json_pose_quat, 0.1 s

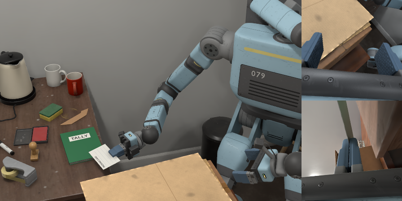R 541 -488 62, 89 -45 -12, -10 7 -99, 0. L 593 52 277, -5 -90 -43, -99 0 11, 94. Camera 1670 349 1226, -72 -42 -55, -50 86 -1
{"right": {"position": [0.541, -0.488, 0.062], "rotation": [0.352, -0.389, 0.640, -0.562], "gripper": 0.000}, "left": {"position": [0.593, 0.052, 0.277], "rotation": [0.407, 0.619, -0.578, 0.343], "gripper": 0.094}}

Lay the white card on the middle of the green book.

{"right": {"position": [0.528, -0.524, 0.076], "rotation": [0.319, -0.386, 0.680, -0.535]}, "left": {"position": [0.592, 0.052, 0.277]}}
